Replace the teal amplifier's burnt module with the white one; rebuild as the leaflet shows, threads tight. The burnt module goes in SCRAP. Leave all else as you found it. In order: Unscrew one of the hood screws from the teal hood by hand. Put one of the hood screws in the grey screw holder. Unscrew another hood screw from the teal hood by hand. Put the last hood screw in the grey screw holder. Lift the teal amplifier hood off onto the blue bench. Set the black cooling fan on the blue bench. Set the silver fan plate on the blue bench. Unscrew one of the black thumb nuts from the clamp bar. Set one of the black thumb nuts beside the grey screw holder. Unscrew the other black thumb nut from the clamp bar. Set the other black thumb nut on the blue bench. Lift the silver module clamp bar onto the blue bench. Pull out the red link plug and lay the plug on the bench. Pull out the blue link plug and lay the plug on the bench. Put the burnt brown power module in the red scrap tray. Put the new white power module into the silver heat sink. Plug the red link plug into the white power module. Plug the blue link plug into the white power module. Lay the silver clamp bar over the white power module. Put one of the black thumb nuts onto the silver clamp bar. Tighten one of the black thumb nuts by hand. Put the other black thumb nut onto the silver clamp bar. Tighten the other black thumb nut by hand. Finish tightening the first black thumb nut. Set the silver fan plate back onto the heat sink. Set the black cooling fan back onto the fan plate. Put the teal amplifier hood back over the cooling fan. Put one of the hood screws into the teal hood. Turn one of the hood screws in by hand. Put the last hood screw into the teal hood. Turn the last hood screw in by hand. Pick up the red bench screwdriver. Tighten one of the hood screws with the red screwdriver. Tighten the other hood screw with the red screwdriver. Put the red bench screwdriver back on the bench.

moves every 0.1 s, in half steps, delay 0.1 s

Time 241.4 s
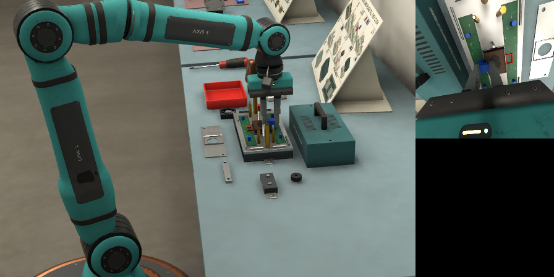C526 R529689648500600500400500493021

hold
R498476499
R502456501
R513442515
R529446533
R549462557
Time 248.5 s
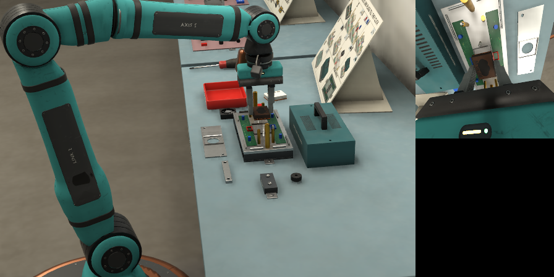C526 R523679648500600500400500493041

R474460578
R466474601
R463488615
R459496622
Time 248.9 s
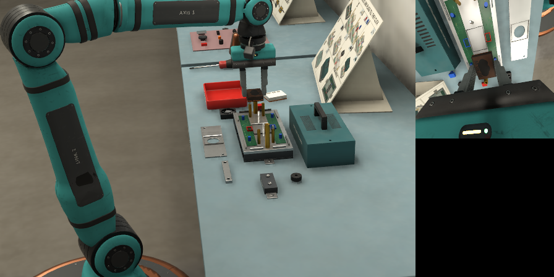C526 R519672662500600499400500493041

R457500623
R456502625
R458502626
R458502626
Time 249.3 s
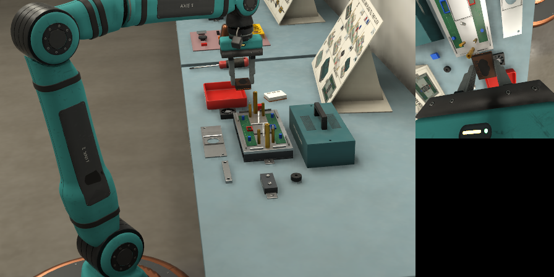C526 R512673683500600499400500493041

R458504626
R458506626
R461512618
R463520608
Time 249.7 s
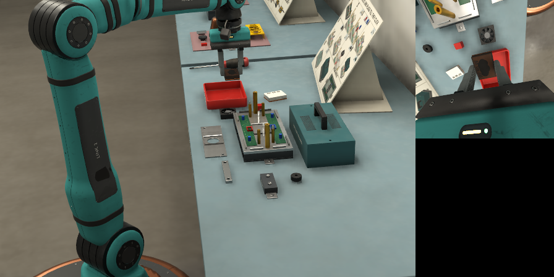C526 R505674705500600499400500493041

R470534587
R476548564
R488552536
R494546515
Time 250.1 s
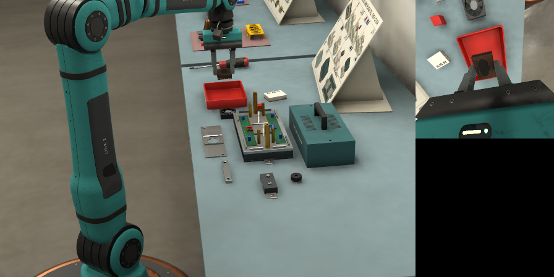C526 R500680720500600499400500493041

R499532502503500499500
R499518497
hold
hold
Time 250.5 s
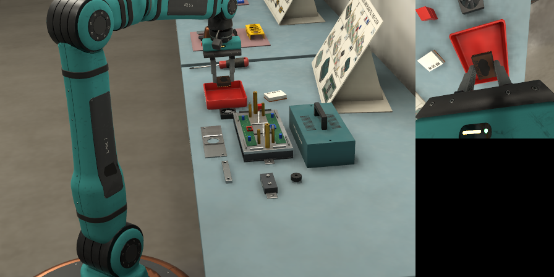C526 R500686721500600500400500493041

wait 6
R500512496
R500526496
R500542496
R501544498
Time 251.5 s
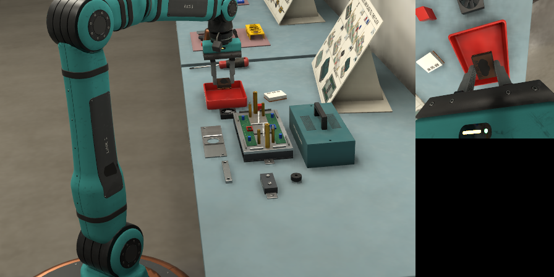C526 R500688721500600500400500493041

R499540497
R499532497
R499520497
R499510497
